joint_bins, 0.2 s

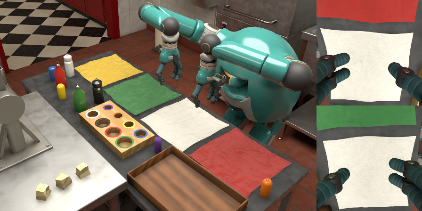R joints 136 65 -77 109 -64 96 75, 444 -114 169, 0 0 -100, -100 0 0, 53, tips 0 -36 146, 12 35 147, -12 35 147. L joints 140 64 -81 107 -63 94 75, 445 101 172, 1 0 -100, 100 0 1, 52, tips 0 35 146, 12 -34 146, -12 -34 146. Torso joints 362. Base. Camera 1254 831 902, -51 -64 -57, -78 62 0

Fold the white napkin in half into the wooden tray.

119 129 123 138 119 117 131 107 128 128 128 128 128 128 128 128 128 118 128 124 138 118 117 133 106 128 128 128 128 128 128 128 128 128 128 128 128 128
